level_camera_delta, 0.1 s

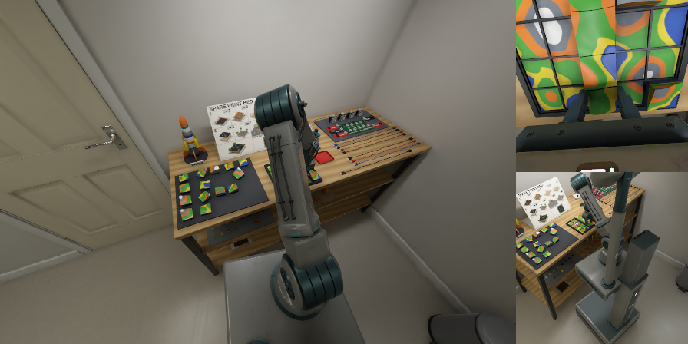R 205 686 551, 0 100 0, 94 0 33, 44. Base. Camera 715, 0 75 66, 100 0 0

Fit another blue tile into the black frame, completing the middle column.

R500501500500500500511 B500500500
